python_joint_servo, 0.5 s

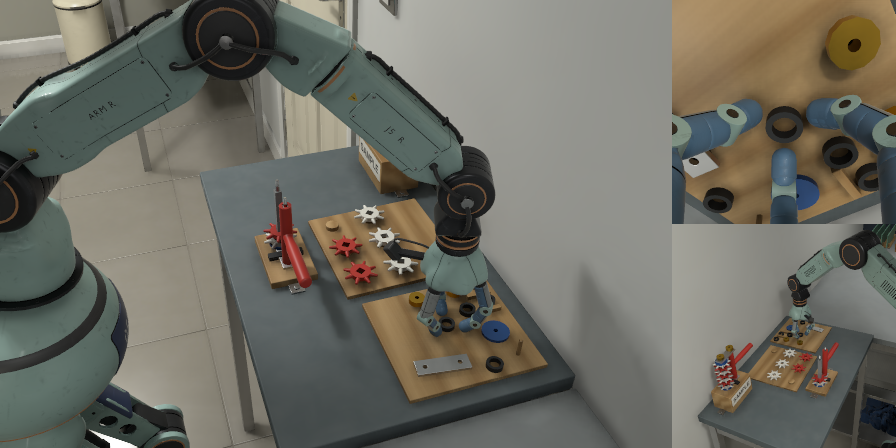R joints 19 45 80 4 47 -46, 544 -190 22, 1 0 -100, 90 43 1, 34, tips 0 -24 146, 22 13 146, -22 13 146. Torso joints 274. Base. Camera 172 -846 771, 23 76 -61, 96 -29 0
arm.servo_j([0.325, 0.777, 1.404, 0.064, 0.822, -0.807])
arm.gripper.move(0.034)
arm.move_thumb(0.000, -0.024, 0.146)
arm.move_index(0.022, 0.013, 0.146)
arm.move_middle(-0.022, 0.013, 0.146)
torso.move(0.274)
base.move(0.000, 0.000, 0.000)

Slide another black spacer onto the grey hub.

arm.servo_j([0.325, 0.783, 1.402, 0.065, 0.819, -0.807])
arm.gripper.move(0.018)
arm.move_thumb(0.000, -0.017, 0.146)
arm.move_index(0.014, 0.009, 0.146)
arm.move_middle(-0.014, 0.009, 0.146)
